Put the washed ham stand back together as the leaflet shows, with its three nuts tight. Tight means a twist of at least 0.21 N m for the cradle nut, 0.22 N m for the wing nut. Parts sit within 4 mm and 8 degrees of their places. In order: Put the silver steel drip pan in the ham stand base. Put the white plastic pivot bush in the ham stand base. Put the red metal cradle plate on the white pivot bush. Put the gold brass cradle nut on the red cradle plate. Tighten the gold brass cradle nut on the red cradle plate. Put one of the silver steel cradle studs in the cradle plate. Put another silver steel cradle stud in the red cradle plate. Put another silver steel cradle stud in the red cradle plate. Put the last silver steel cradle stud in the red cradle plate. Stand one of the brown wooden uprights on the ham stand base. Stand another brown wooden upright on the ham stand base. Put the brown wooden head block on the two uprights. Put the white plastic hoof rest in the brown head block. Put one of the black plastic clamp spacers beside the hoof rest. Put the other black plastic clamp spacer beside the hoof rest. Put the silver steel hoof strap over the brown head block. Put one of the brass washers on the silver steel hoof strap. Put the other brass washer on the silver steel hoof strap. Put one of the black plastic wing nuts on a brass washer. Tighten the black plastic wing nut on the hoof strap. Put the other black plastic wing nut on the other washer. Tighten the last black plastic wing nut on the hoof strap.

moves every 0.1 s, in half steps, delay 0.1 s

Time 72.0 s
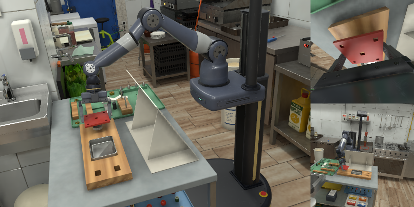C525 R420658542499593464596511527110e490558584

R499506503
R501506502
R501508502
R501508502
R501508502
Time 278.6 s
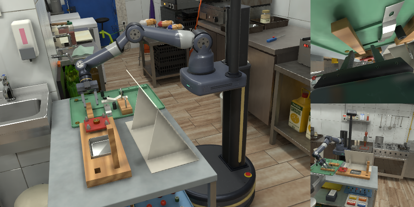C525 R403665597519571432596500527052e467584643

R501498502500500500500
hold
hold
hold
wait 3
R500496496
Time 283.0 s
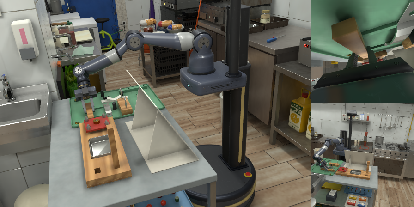C525 R401671591519571432596500528030e466593640

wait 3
R503492501
R503486501
R501476502
R503466501
R509450500504500500500
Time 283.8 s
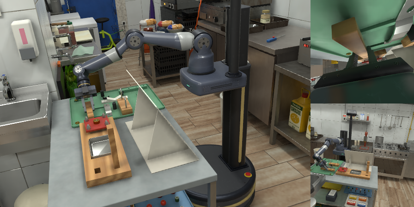C525 R401670591519571432596500528030e466591640

R520440500507500501500
R530426498512500503500
R540418495518500505500
R550408495522500505500
R556404497525500506500
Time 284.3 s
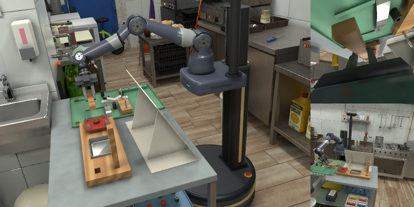C525 R406652590517577439596500527030e472569638

R557402496527500507500
R559402495527500507500
R557402494525500506500
R557400496527500505500
R557400496527500505500
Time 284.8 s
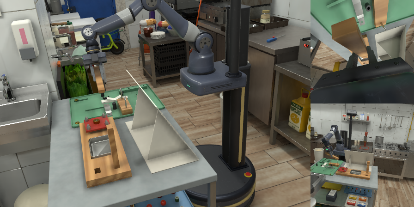C525 R420628589512590457596500527030e492542634

R557400496527500505500
R559398495527500507500
R560402497527500507500
R563408498527500507500
R568416495530500508500
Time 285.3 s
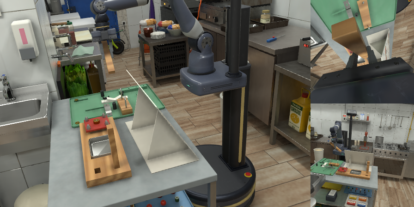C525 R436601587505598481596500527030e511528632

R578434493537500509500
R587454493540500510500
R589488493540500510500
R589518493542502510500
R580546492539502509500
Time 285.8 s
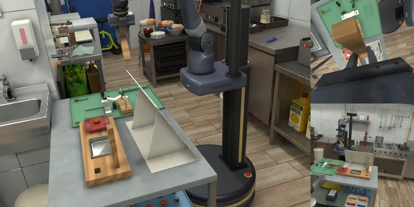C525 R459584585495598518596500527030e528521629

R574566493535500508500
R567578494530500508500
R565584493530500508500
R561578494527500507500
R557574494525500506500
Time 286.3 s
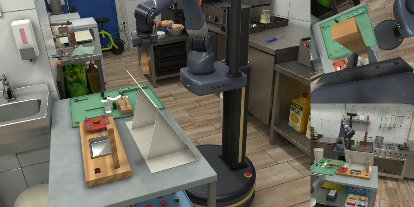C525 R479602583487586550597500526030e533523619

R547562496520500506500
R540552497518500505500
R532538499514500502500
R523528498510500502500
R515520500507502501500
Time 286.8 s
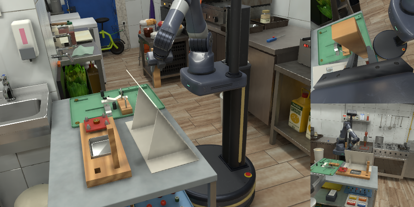C525 R492618581482573566596500526030e534529607

R510512502
R505504502
hold
hold
hold
B500503500
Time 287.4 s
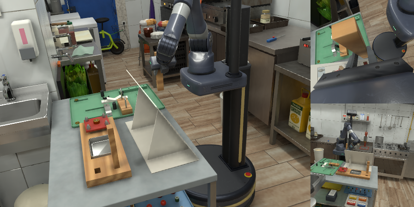C525 R494622581483571568597499526030e534531604

B500509500
B500515500
B500521499
B500527499
B500533500
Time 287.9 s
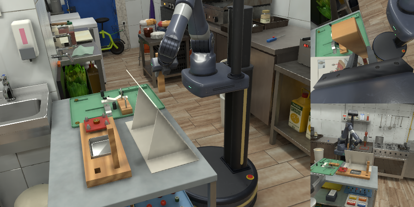C525 R496622575483571568597499526030e535531598

B500538500
B500543499
B499549499
B499553499
R503498501501500502500 B500556499
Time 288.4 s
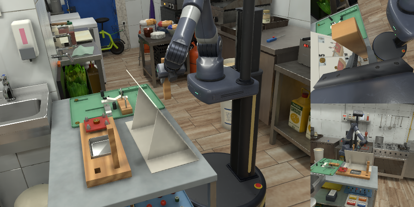C525 R503622551483571568597499525030e541531577

B500560499
R499500503 B500564499
B500566499
B500568499
B499570499
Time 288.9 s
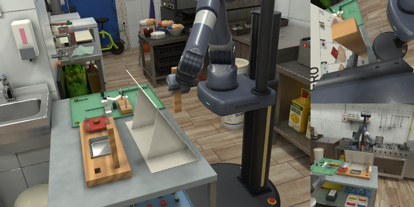C525 R511622518483571568597500525030e550531544

B499572499
B500571499
B500573498
B500572498
B500571499
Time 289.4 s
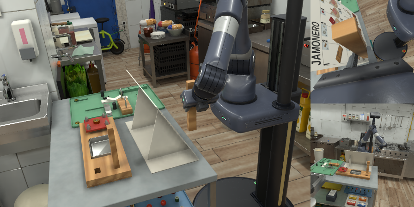C525 R521622480483571569597500524030e560531506

B500569499
B499568499
B499565499
B500562499
B500559499
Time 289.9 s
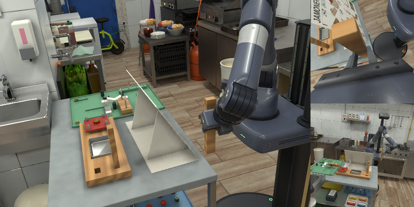C525 R531622444483571569597500524030e570531470

B500554499
B500550499
B500545499
B500542499
B500536500
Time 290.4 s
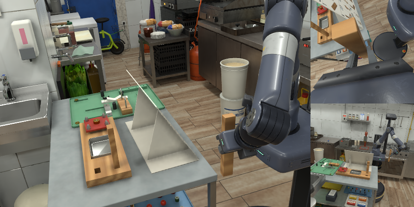C525 R537622419483571569597500524030e577531442

B499530500
B499525500
B500518499
B500512499
B500506500
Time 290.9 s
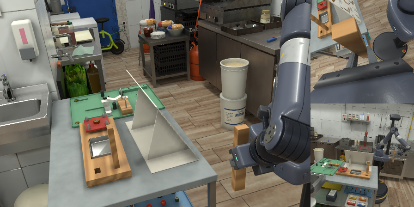C525 R541622404484571569597500523030e581531426

hold
hold
hold
hold
hold
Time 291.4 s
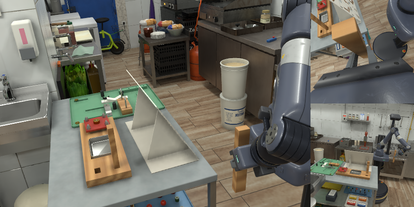C525 R541622403484571569597500523030e581531425

B500502496
B500506490
B500511483
B500515476
B500519469
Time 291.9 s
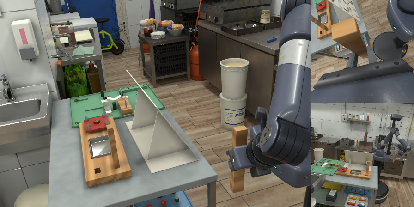C525 R540622402486571569598500520030e581531423

B500523463
B500527458
B500530451
B501534445
B501536442
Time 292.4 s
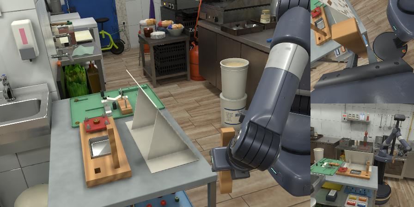C525 R532622402498571571600500504030e576531417

B501539436
B501542431
B502545428
B502547424
B502548422
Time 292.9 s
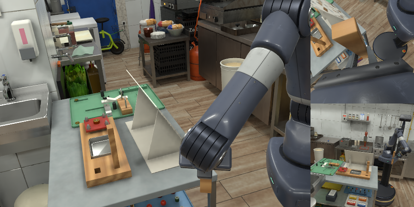C525 R519622404516571569598500478030e566531407

B502550420
B502551418
B503550418
B503551416
B502552416
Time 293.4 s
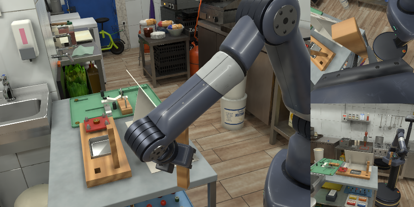C525 R505622411536571561586500449030e551531400

B502551419
B503551418
B502548422
B502546424
B502546425
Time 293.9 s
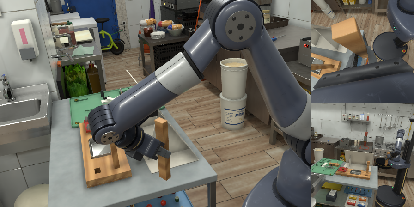C525 R494622420552571548568500427030e533531397

B502544429
B501542432
B501539437
B501535443
B501532448
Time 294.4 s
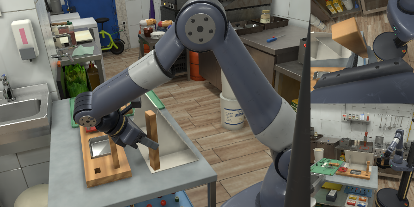C525 R487622432563571533547500411030e519531399

B500528454
B500525459
B500522465
B500518471
B500514478
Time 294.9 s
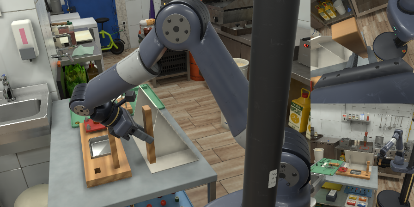C525 R485622441567571521530500405030e510531402

B500509485
B500505491
hold
hold
hold
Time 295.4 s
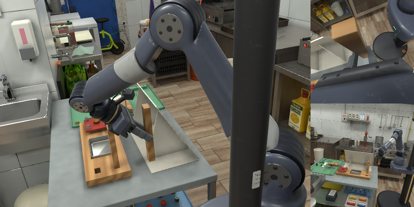C525 R484622443568571518526500403030e507531404

B501504500
B503515498
B506530497
B509542496
B510547496
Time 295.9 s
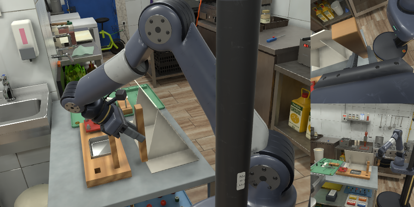C525 R476622443568571518525500403030e501531403

B509545496
B506533497
B504518498
hold
hold
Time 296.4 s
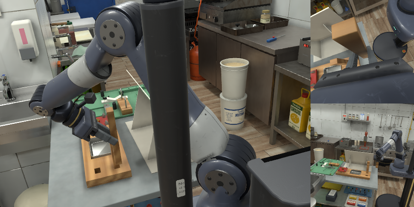C525 R458622443569571517524500403030e481531403

hold
hold
hold
hold
R502498499
R497498503499500507500
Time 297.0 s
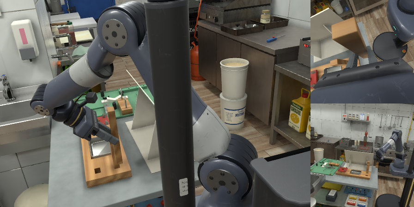C525 R459622443569571517524500403030e481531403

R488498508498500514500
R477494517493500523500
R463492525492500530500
R448496537493500534500
R440504542494498529500
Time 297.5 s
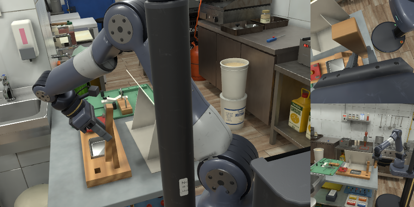C525 R452621447553584513524500403030e485529404

R440522547495498518500
R443540548499500503500
R454554543503500488500
R466562535507500477500
R475560527508500474500
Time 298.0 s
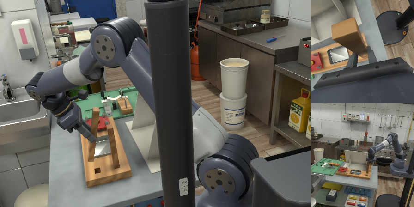C525 R437629459548587511524499403030e474540413

R481552522508498474500
R487536515507498477500
R492526510505500482500
R496518506503500488500
R500512504503500492500
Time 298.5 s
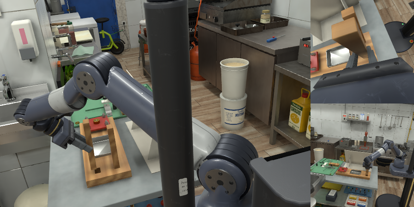C525 R432642465566573516525499403030e459560418

hold
hold
R502498499
hold
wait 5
R506498499499498498500
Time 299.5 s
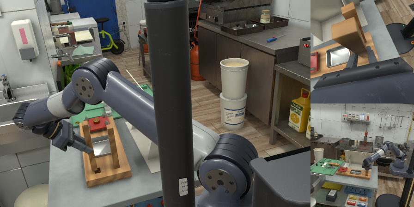C525 R431644465569571517525500403030e457563419

R511498500499496498500
R513498499499496498500
R512498497
hold
R504498498
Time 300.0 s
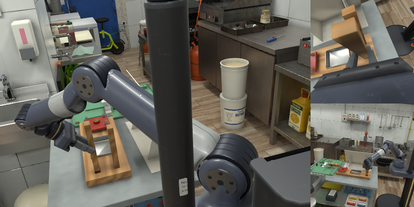C525 R433644465569570518527499404030e458562418

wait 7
R504498498500498500500
R504502498
R502506499
R502510499498500501500
R504510498
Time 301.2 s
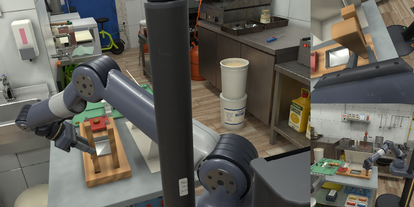C525 R433645465569570519528498404030e458562418

R504510498
R502508499
R502510499
R504510498
R504510498
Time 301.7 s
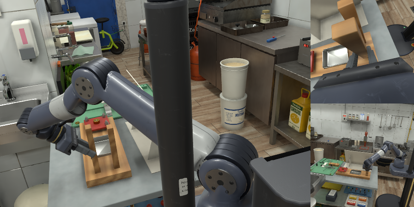C525 R433648465569570518528498404030e457564419

R502510499
R502510499
R502508499
R504508498
R504508498
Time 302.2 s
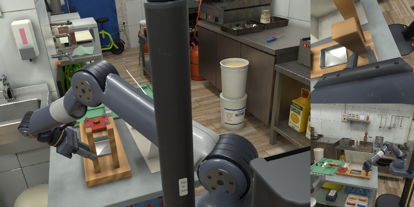C525 R433651465569570518528498404030e457565419

R502508499
R502510499
R502498499
hold
hold
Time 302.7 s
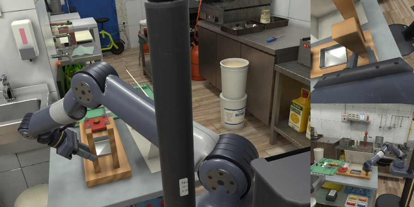C525 R433652465569570519528498404030e456566419

hold
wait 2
R504498498500500500515
R504498498500500500513
hold
hold
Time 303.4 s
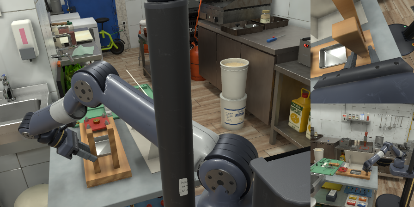C525 R434652465569570518528498404042e457566419

R499496498
R494490496
R484482494
R476472491
R471466489
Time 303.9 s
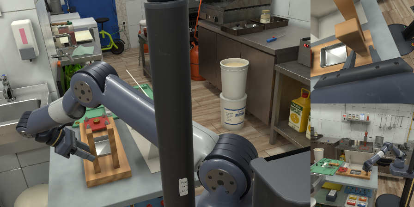C525 R431650465569570518528498404043e456566419

R471464489
R476470491
R481476493
R489486496
hold
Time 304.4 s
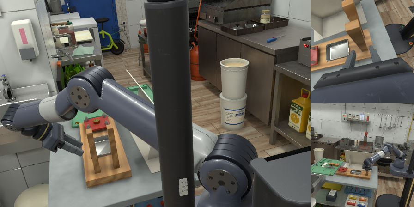C525 R424642462569570518528498404043e454568417

hold
hold
R505484498
R510468493
R517444488
R523426483
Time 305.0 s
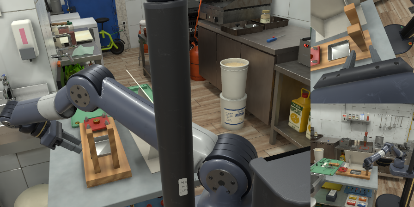C525 R424638462569570518528498404043e455566416

R537418475
R551424466
R562446457
R570470451
R570494451
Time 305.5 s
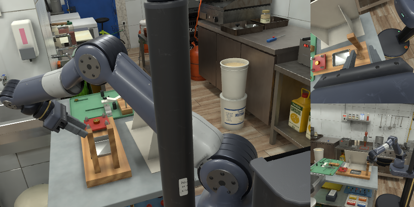C525 R433621456569570519528498404043e466546409

R563508456
R550514464
R536514473
R523510483
R516506491
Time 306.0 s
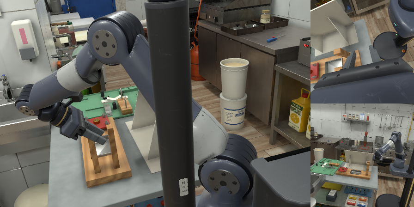C525 R450621443569570519528498404043e476535403

hold
R504500498
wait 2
B499496500
B497485502
B494469504
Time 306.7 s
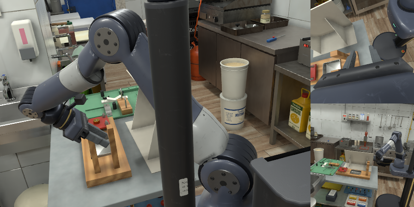C525 R452622442569570518528498404043e477534403

R508496499501500502500 B491457505
R506498499 B490451505
R499500498 B490450505
B492457504
B494469503
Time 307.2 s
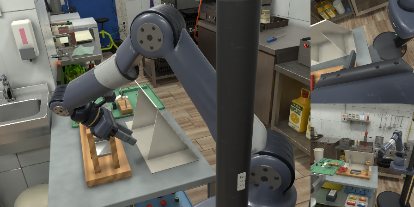C525 R472622442568570520529498404043e500534403

B497485502
hold
hold
hold
hold
